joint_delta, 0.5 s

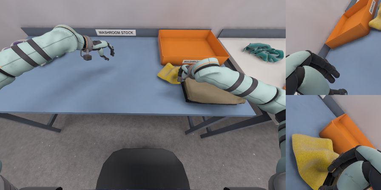R joints 57 64 -44 121 65 -93 93, 549 -211 872, 12 0 -99, 99 -1 12, 29, tips 13 19 104, 18 60 106, 4 60 106. L joints 77 68 -57 94 98 -47 15, 638 182 944, 20 -17 -97, -73 63 -26, 23, tips 13 -21 104, 18 -57 105, 3 -56 105. Torso joints 175. Base. Head 0 46. Camera 183 0 1276, 53 0 -85, 0 -100 0

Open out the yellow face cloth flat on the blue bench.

R486468484450458537470499t500500500i500500500m500500500 L500500500501500500500501t499501500m500500500 B500500500
